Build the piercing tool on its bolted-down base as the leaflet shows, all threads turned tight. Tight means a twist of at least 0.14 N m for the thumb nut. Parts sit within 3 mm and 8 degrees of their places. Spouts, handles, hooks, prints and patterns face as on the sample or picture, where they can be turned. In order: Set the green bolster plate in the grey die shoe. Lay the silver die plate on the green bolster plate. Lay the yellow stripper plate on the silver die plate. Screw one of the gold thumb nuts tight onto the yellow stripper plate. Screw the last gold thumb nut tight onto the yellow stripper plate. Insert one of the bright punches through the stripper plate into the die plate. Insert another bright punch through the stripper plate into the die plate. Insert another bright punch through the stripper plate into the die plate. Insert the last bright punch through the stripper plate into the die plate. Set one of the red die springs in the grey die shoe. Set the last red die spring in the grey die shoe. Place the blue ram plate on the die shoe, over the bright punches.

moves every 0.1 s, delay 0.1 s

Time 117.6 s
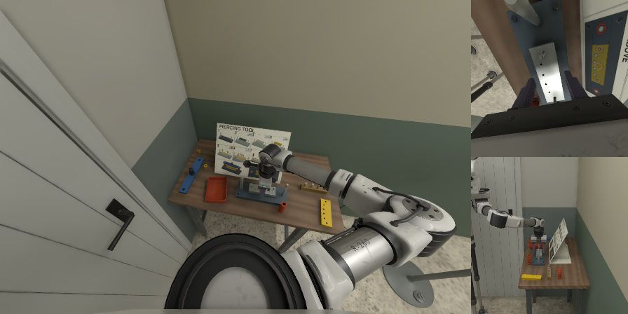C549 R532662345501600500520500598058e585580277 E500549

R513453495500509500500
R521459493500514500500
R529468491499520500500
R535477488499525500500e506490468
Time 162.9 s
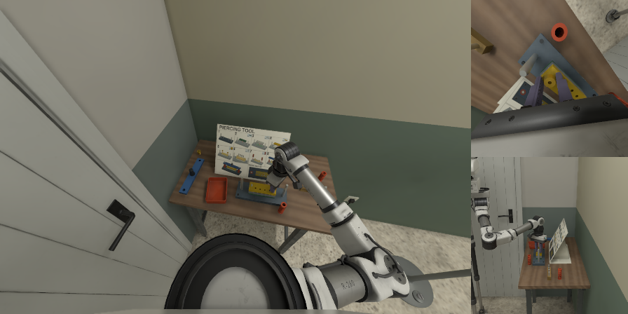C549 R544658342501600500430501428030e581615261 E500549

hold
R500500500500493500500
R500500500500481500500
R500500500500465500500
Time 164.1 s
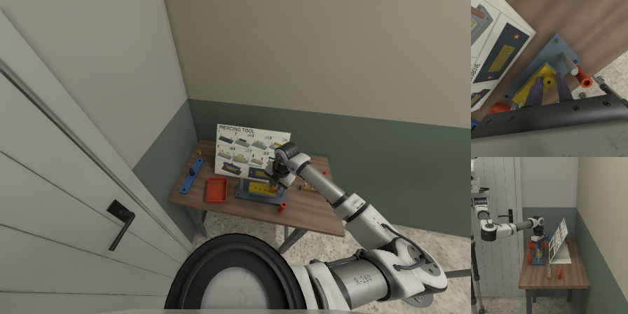C549 R544658342501600501578500438026e586600262 E500549

R500500500500435500500e502485504
R500500500500435500500
R500500499500436500500
R500500500500436500500
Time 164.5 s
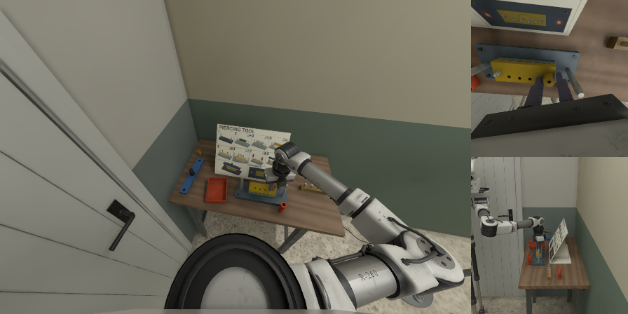C548 R544658342501600500595499533026e587591263 E500549

R500500500500435500500e501487503
R500500500500435500500
R500500500500435500500
R500500500500435500500e501490501
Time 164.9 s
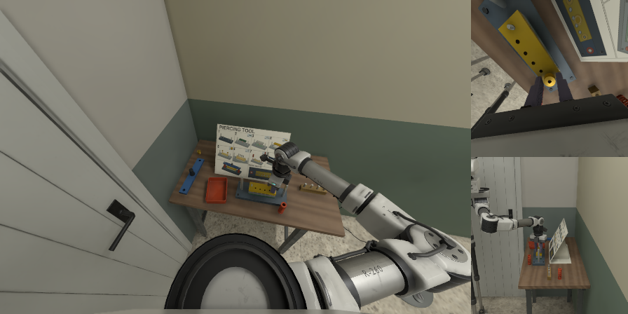C549 R544659342501600501544499590026e588587264 E500549

R500500500500435500500
R500500499499442500500
R500500500500454500500
R500500500500470500500
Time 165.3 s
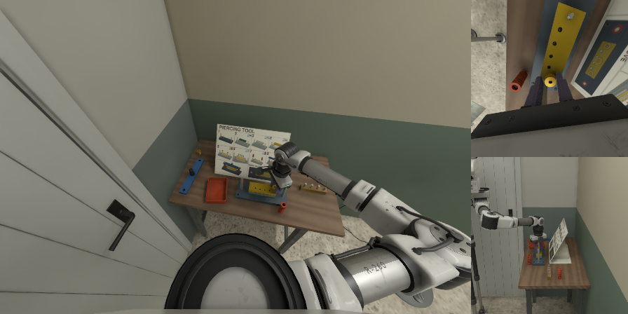C549 R544658342501600500463500593026e588582265 E500549

R500500500500486500500
hold
hold
R501500500500500500489
hold
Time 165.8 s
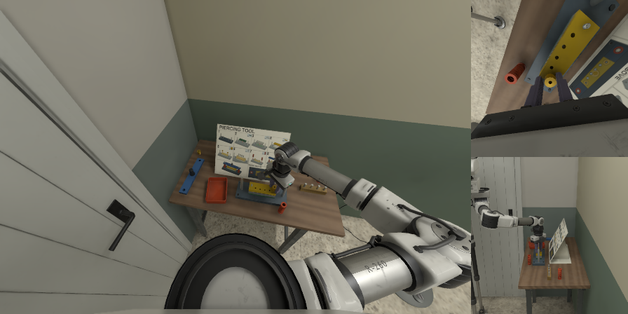C549 R544658342501600501446500584026e588580266 E500549

hold
hold
R500500499500503500500
R500500499500512500500
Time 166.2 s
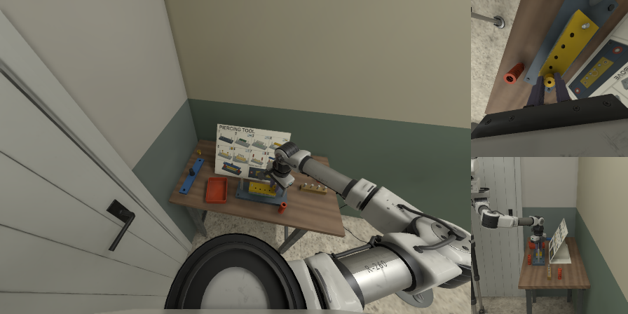C549 R544658343501600501446499584021e588581266 E500549

R501500499500524500493e500506498
R501500499500539500504
R501500499500552500500
R501500499500558500500e500511496
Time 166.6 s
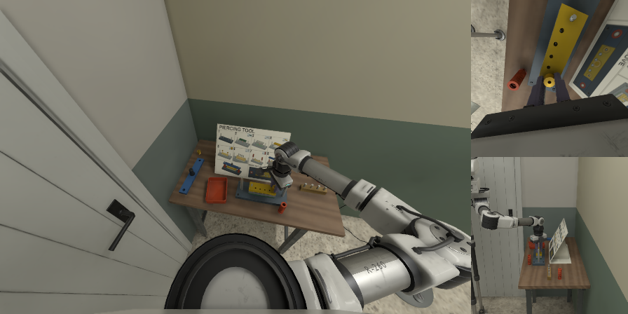C549 R544658343501600501473499596020e588582265 E500549

R501500499500560500500
R501500499500560500500
R501500499500560500500e499513497
R501500499500560500500
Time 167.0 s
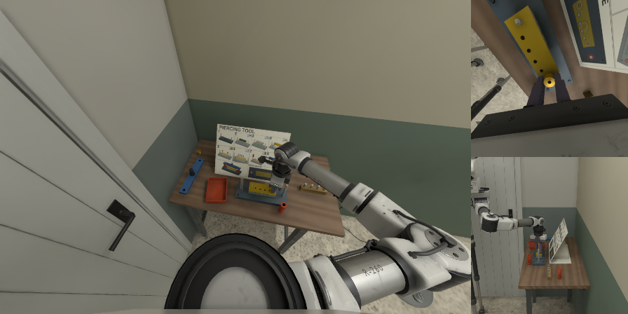C549 R544659342501600501550499586020e588586264 E500549

R501500499500560500500
R501500499500560500500e498515497
R501500499500560500500
R501500499500560500500
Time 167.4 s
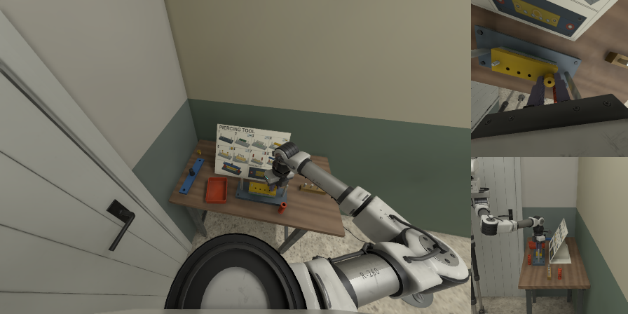C549 R544659342501600501599499513020e587593263 E500549

R501500499500559500500
R501499499500559500500e497517496
R501499499500560500500
R501499500500560500500
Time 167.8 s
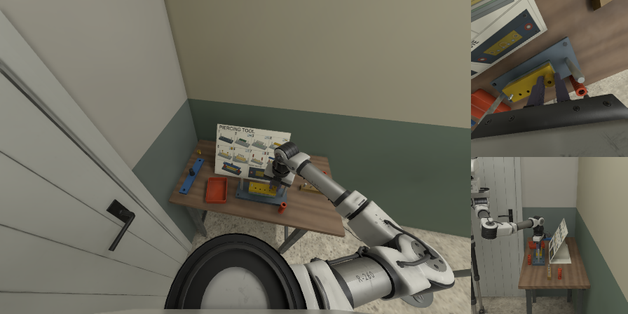C549 R544659342501600500578500437020e586599262 E500549

R501499500500560500500e496519495
R501499500501560500500
R501499500501560500500
R501499500500560500500
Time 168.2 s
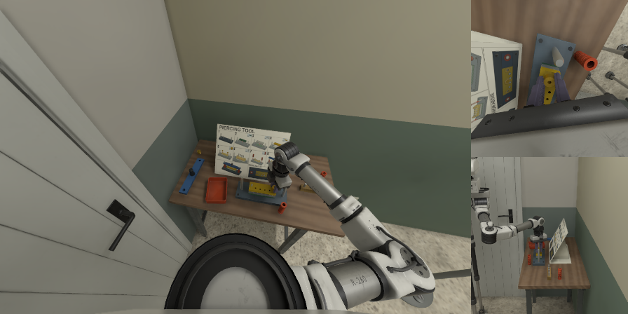C549 R544659342501600501507500400021e584607261 E500549

R499500500500481500500
hold
R499500500500462500500
hold
